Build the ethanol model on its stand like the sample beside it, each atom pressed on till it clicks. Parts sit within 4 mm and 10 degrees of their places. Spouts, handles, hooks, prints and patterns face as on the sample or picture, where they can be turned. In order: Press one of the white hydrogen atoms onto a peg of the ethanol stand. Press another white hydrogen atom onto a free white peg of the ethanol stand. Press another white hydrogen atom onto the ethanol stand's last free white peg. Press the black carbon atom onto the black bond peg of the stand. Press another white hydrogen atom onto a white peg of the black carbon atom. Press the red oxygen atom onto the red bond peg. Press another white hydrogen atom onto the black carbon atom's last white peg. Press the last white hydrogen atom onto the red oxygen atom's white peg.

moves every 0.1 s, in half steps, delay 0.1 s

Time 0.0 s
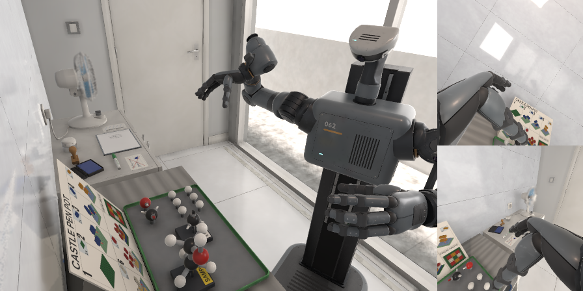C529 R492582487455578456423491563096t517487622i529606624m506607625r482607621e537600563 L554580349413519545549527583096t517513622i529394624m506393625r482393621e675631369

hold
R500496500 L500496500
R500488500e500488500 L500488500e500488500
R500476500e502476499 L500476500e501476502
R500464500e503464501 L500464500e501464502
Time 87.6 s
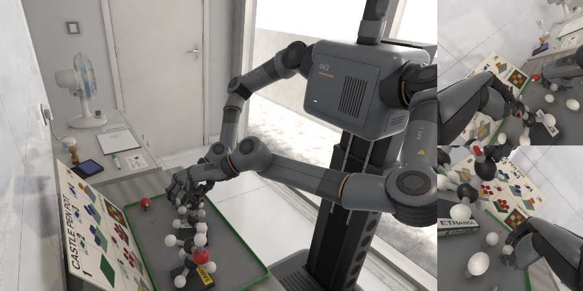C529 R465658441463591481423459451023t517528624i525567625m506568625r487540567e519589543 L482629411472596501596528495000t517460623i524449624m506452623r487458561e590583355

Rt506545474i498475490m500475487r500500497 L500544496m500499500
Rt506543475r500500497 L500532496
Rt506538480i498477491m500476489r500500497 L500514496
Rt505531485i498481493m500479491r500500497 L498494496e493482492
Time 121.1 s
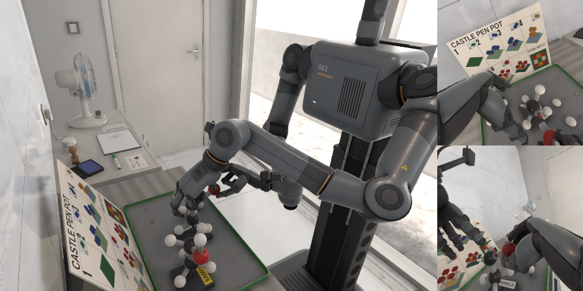C529 R497628420418546466447462576030t517525623i526570624m506572624r486543556e554621506 L483622399504593535581476554096t517513622i529397625m506393625r487460567e585596369

L500500500501496497500
L500500500502498499500
hold
hold
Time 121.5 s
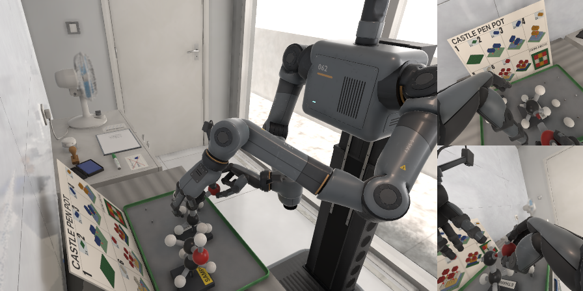C529 R497628420418546466447462576030t516525623i526570624m506572624r486543556e554621506 L483622399504593537579474556096t517513622i529397625m506393625r487460567e585596370

hold
hold
Rt503523493i499489497
hold
L499500498
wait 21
R499500503
R496500506
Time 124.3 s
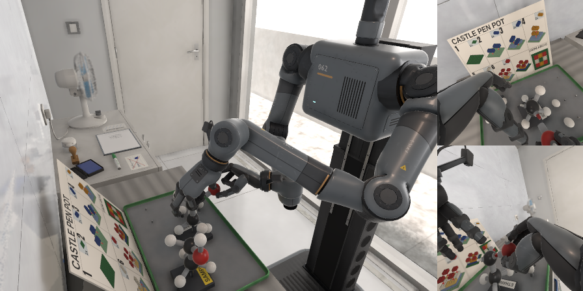C529 R497628420418546466447462576030t517525623i526570624m506572624r486543556e554621506 L483622399504593537579474555096t517513622i529397625m506393625r487460567e585596370

R496500506
R498500505
R499500503
hold
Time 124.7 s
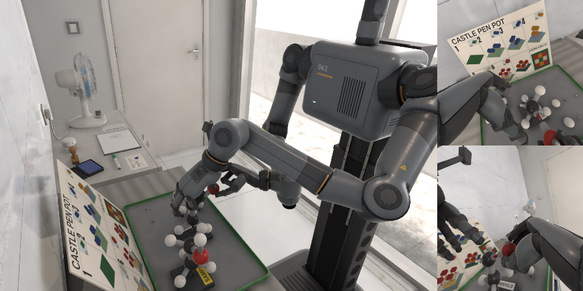C529 R496628421418546466447462576030t517525623i526570624m506572624r486543556e553621507 L483622399504593537579474555096t517513622i529397625m506393625r487460567e585596370

R500500500
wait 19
R497502497501500502500
R491502495501498502500
R491502493
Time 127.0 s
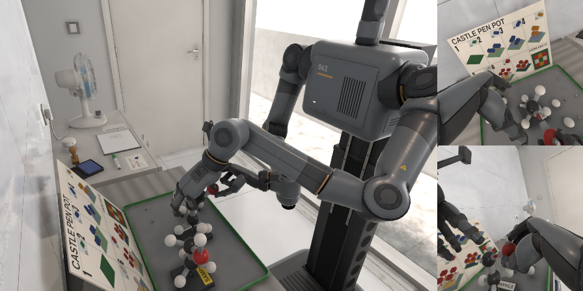C529 R496628421418546466447461575030t517525623i526570624m506572624r486543556e553621507 L483622399504593537579474555096t517513622i529397625m506393625r487460567e585596370

R491504495499500498500
R491504495497502499500
R491504493497502499500
R491504495
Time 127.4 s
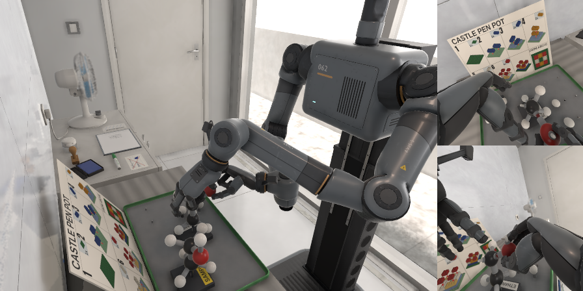C529 R494629419418546465447462576030t517525623i526570624m506572624r486543556e553621505 L483622399504593537579474555096t517513622i529397625m506393625r487460567e585596370

R492502497497500499500
R497500497497500499500
R499500498
R500500500
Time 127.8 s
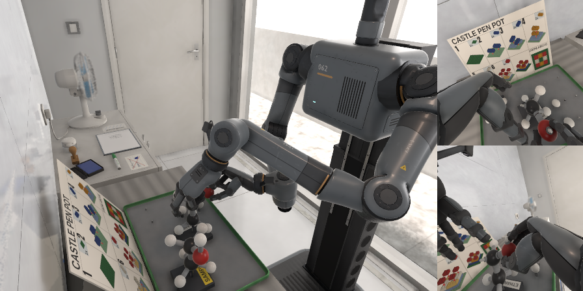C529 R493629418418546465447464577030t517525623i526570624m506572624r486543556e552621504 L483622399504593537579474555096t517513622i529397625m506393625r487460567e585596370

hold
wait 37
Rt501514497i500493499m500493498 L505500511503498501500
Rt500502500i500499500m500499500 L508502525507496501500
Rt500499500i500501500m500501500 L511502537511494500500
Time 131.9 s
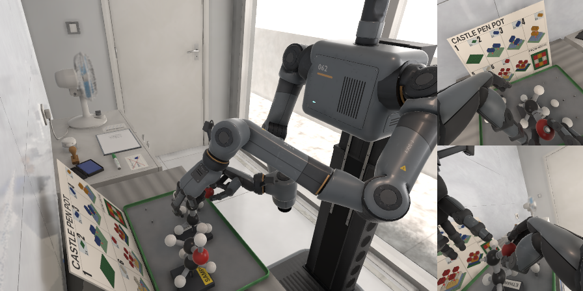C529 R493630418418546465447464577030t517524623i526570624m506572624r486543556e552621504 L484622400503592538579474556096t517513622i529397625m506393625r487460567e585597370

Rt500499500i500501500m500501500 L511500543511492500500
Rt500499500i500502500m500502500 L507506534508494499500
Rt500498500i500503500m500502500 L503512523506496500500
Rt501493500i501507500m500507500r500499503 L501510513
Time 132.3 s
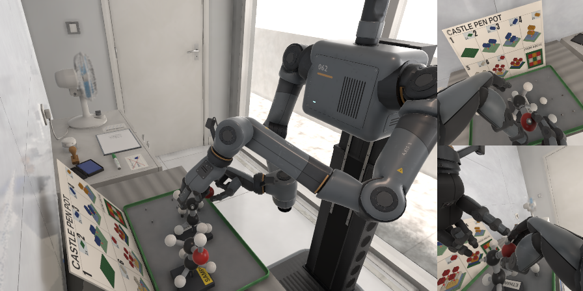C529 R493630418418546465447464577034t516522624i526572625m506574625r486543556e552621504 L485623407502590544576470558096t517513622i529397625m506393625r487460567e586600373

Ri500505500m500505500r500498506 L501508508
Rm500502500r500498507
R503498501t500498500r500498507
R513492506
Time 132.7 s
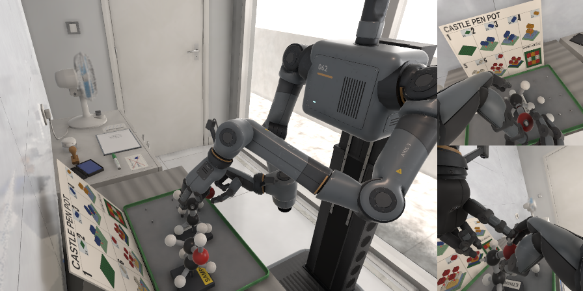C529 R493629418418546465447464577046t517516624i526578625m506579625r487541562e552621504 L485625410501589546576469558096t517513622i529397625m506393625r487460567e587601374

R523488510t500503500i500497500m500497500r500500503
R529488518502496499500t500506500i500498500
R523490525504490500500t501517497i499493499m500493498r500500499
R505504533510482503500t500504500i500498500m500497500r500500501
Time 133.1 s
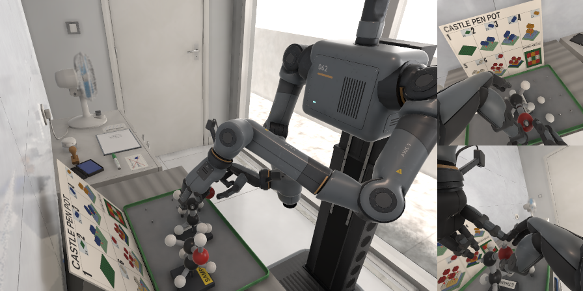C529 R497627421419547464445463575040t517519624i526576625m506576625r487541566e554621507 L485625409501589546576469558096t517513622i529397625m506393625r487460567e587601374

R485520536514476503500t500497500i500501500m500500501
R469532541518472501500i500503501m500502501
R458536541521472498500e461470580
R451540539524474495500e460464572
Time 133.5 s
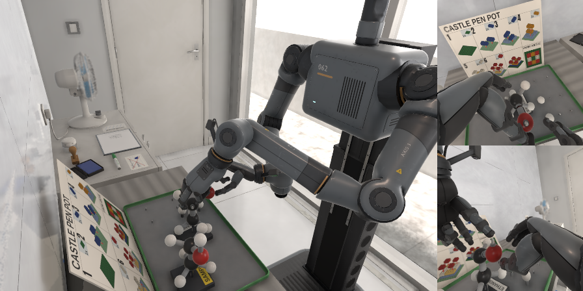C529 R494632429426550455433455559038t517520623i526575625m506574625r487540567e550619522 L485625409501589546576469558096t517513622i529397625m506393625r487460567e587601374

R446544537524478490500e464464560
R440546533524484486500
R436544524525488481500
R445538509520496479500
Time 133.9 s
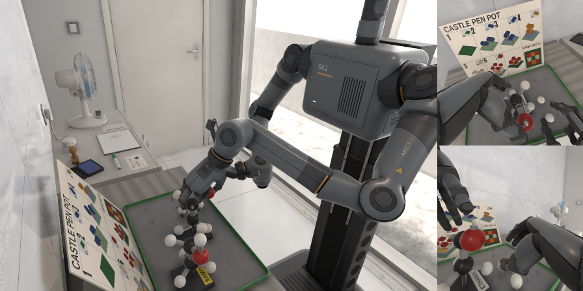C529 R482642436438564454422452539040t517519623i526576625m506575625r487540567e542611535 L485625410501589546576469558096t517513622i529397625m506393625r487460567e587600374

R457532500514500481500
R472526494509502485500
R482520492505502491500
R491514493
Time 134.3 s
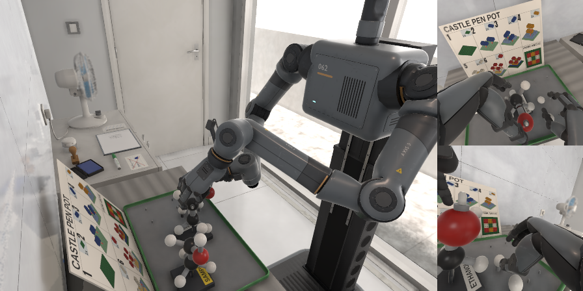C529 R474649435447575460416458534040t517519623i526575625m506575625r487540567e539610534 L485625409501589546576469558096t517513622i529397625m506393625r487460567e587600374

R494510496
hold
R500502500
hold
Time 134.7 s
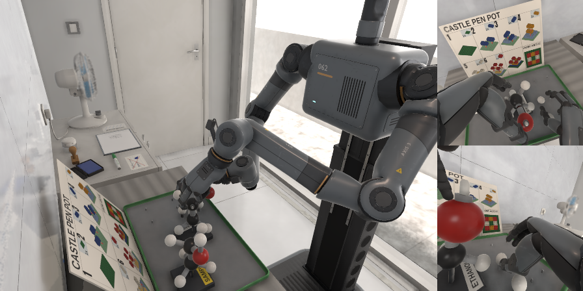C529 R473651435447575461415459534040t517519623i526575625m506575625r487540567e538611532 L485625409501589546576469558096t517513622i529397625m506393625r487460567e587600374

hold
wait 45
R498508494 L500510504
R495518487 L502518510
R492524486501500502500e490504480 L501524513
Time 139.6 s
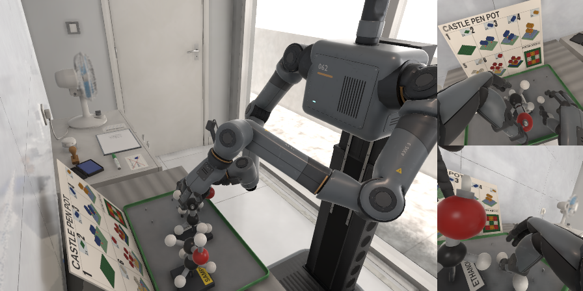C529 R472652434447575461416459534040t517519623i526575625m506575625r487540567e539611531 L485626410502589546576469558096t517513622i529397625m506393625r487460567e587601374

R492526490t500503501i500496500m500497500 L501522513
R490526496t500508501i499490500m500491500 L500520511
R491522495t500506500i499493500m500494500 L500518511
R497512497t501514497i499492498m500493498r500500499 L500518511
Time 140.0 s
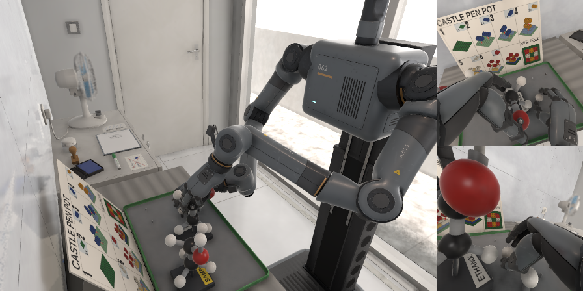C529 R470658432447575461416458534030t517523624i526569625m506569625r487540567e537612528 L485631413502589546576469558096t517513622i529397625m506393625r487460567e588602376

Rt500502500i500496500m500498500r500499500 L501516508
Ri500497500m500497500 L501514508
Rt501519494i499489497m500490496r500500498 L500512506t500491502i500498500m500502500
Rt504539482i498481492m500482491r500500497 L502510504t500489502m500508500
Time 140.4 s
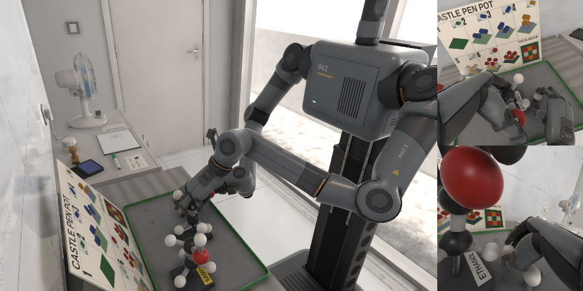C529 R470659431447575461416458534023t517526624i525565625m506566625r487540567e537612527 L485634414501589545576469558096t517513622i529397624m506393625r487460567e588603377

Rt506545475i498478490m500479489 L500506500m500512500
Rt506542478i498479492m500480491r500500497 Lt500498501i500502501m500505500
Ri498478491m500478490r500500497 Lt500485503i499510503m500503501r500500499
Rt506539480i498479492m500479490r500500497 Lt501463502i499518504m500512501r500500497
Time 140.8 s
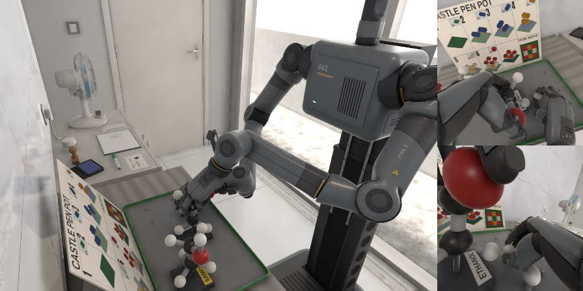C529 R470659431447575461416458534018t517530623i525564624m506566624r487540563e537612527 L485635415502589546576469558095t517509623i529396624m506399624r487460567e588604378

Rt505535484i498480493m500481492r500500497 Lt502442495i498527504m500523500
Rt504530487i499483494m500484493r500500497 Lt503439491i498530503m500527498r500500497
Rt503526490i499485495m500486494 Lt505441491i498529503m500528498r500500497
R497502499t502521492i499487496m500488495r500501498 Li498529503r500500497
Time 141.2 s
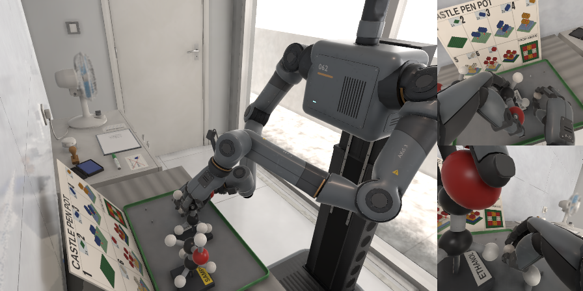C529 R470659431447575461416458534018t517530623i525564625m506566624r487540559e537612527 L486635415502589546576469557088t516503624i529399625m506399625r487460563e588604378

R496502500t501514496i499491498m500491497r500501498 Li498529502r500500497
Rt501513497i499492498m500492497 Li498529502r500500497
Rt502515496m500491497r500501499 Li498528502
Rt502520494i499490497m500490496r500502499 Li498527502r500499498
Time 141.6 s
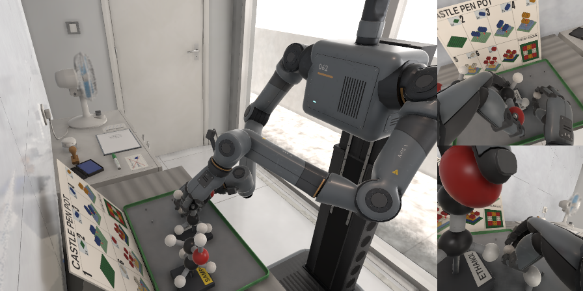C529 R470659431447575461416458534020t517528623i525564625m506565624r487541557e537612526 L486634415502589546575468557087t516503624i528401625m506400625r487460560e588603378

Rt502519494i499491497m500491497 Li498527502r500499498
Rt502520494i499490497 Li498527502
Rt502521493m500490496 Lr500499499
Lt506442491r500499499
R498500501 Lr500499499
R500488500 Lr500499499
R497474499501500497500 L497504499i498527502
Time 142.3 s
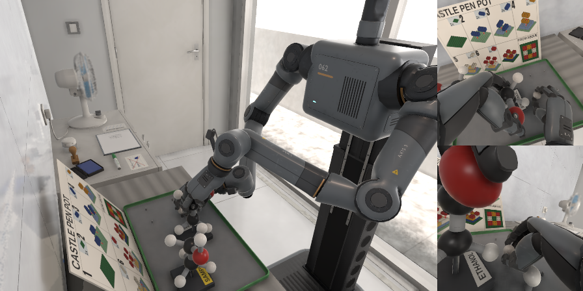C529 R470659431447575461416458534019t517529623i525564625m506565624r486543556e537612527 L486634415503588547575468557087t516503624i528400625m506400625r487458557e588603378

R489464500501496493500 Li498527502r500499500
R483462500501492487500 Li498527502
R473466502504488479500e473476524
R466468501506484472500e464468523
